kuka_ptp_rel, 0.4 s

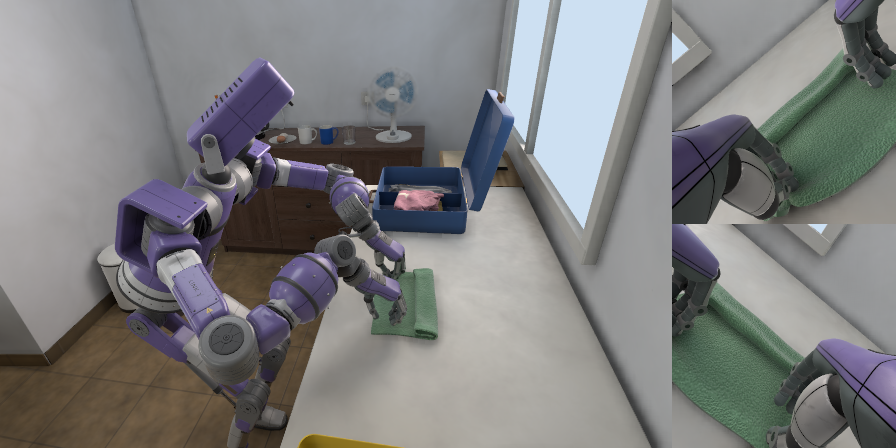R joints 96 43 -68 117 43 -80 57, 534 -96 33, -1 0 -100, 98 20 -1, 22, tips 15 28 124, 21 65 125, 4 66 126, -13 66 121. L joints 97 38 -74 116 39 -83 66, 528 66 16, 0 0 -100, -99 14 0, 0, tips 15 -52 119, 23 -52 124, 4 -50 123, -12 -49 121. Torso joints 340. Base. Camera 631 -801 690, -24 84 -49, 97 23 -7

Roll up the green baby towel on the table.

R: GRIP(22.0)
L: PTP_REL {A1 0.90, A2 -0.14, A3 0.80, A4 0.12, A5 1.23, A6 -0.93, A7 -0.43}
L: SET_thumb({thumb_x -0.7, thumb_y -1.0, thumb_z -0.6})
